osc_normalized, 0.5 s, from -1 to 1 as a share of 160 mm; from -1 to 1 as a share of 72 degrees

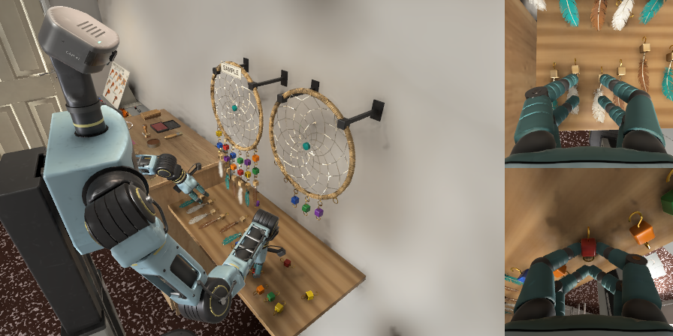R 393 -89 22, -18 10 -98, -50 -87 1, 13, tips 19 -15 129, 19 14 130, -19 5 126, -19 -5 127. L 348 286 98, 53 10 -84, 15 -99 -2, 29, tips 19 23 131, 19 -23 131, -19 -22 131, -19 22 131. Base. Camera 100 -715 874, 37 76 -54, 90 -44 -1

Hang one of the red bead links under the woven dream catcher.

[0.100, 0.064, 0.407, 0.027, -0.208, 0.097, 1.00, 0.000, -0.006, 0.006, 0.000, 0.006, 0.006, 0.000, 0.005, 0.007, 0.000, -0.007, 0.007, 0.000, 0.000, 0.000, 0.000, 0.000, 0.000, 0.48, 0.000, 0.000, 0.000, 0.000, 0.000, 0.000, 0.000, 0.000, 0.000, 0.000, 0.000, 0.000, 0.000, 0.000, 0.000]
